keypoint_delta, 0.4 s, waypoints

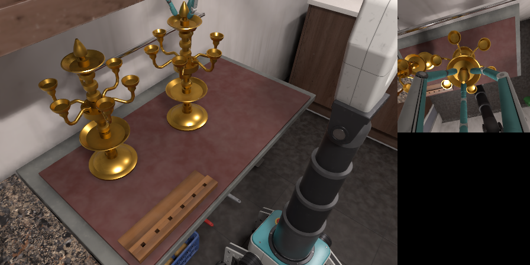R -40 363 869, 0 100 0, 100 0 9, 39, tips 0 -26 200, 23 13 200, -22 13 200. Base. Camera 791, 0 70 71, 100 -1 0

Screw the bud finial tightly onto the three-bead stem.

R500500500511500502489500499t500505500i495497500m505497500 B500500500
